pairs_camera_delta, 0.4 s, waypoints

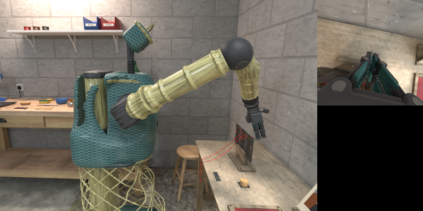R 586 172 1151, 33 93 15, -16 21 -96, 3. Base. Camera 1326, 0 -98 -22

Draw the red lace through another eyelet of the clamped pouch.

position x=+52 y=-1 z=-45 rotation rx=-7.5 ry=+45.1 rz=-1.4 grip=-3 | base forward=+0 left=+0 turn_left=+0.0
